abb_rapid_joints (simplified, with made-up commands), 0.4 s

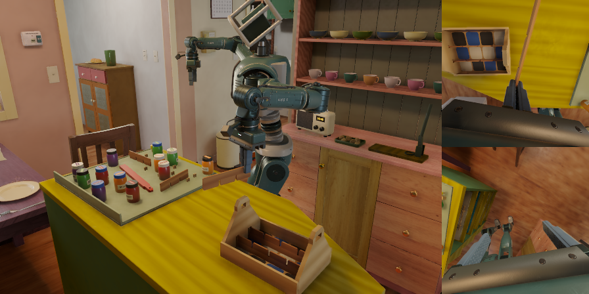R joints 139 62 -124 109 -67 94 -138, 399 -310 302, 0 0 -100, 0 -100 0, 110. L joints 89 131 -80 91 91 -99 -1, 77 682 218, 1 0 -100, 63 -77 1, 2. Torso joints 475. Base. Camera 54 1612 624, 9 -93 -34, -100 -10 -1
T_ROB_R: MoveAbsJ [138.9,62.0,-123.5,109.5,-66.5,93.5,-138.3], v10, fine, tool0;
T_ROB_R: g_MoveTo 110.0;
T_ROB_L: MoveAbsJ [88.5,131.2,-79.8,90.9,91.5,-98.6,-0.8], v10, fine, tool0;
T_ROB_L: g_MoveTo 2.5;
Set_torso [474.6];
Set_base [0.0,0.0,0.0];

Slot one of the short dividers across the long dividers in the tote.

T_ROB_R: MoveAbsJ [138.9,61.9,-123.6,109.5,-66.6,93.4,-138.3], v10, fine, tool0;
T_ROB_L: MoveAbsJ [91.9,135.3,-89.3,82.2,88.3,-91.5,-3.1], v300, fine, tool0;
T_ROB_L: g_MoveTo 0.0;
Set_base [0.0,-0.1,0.0];
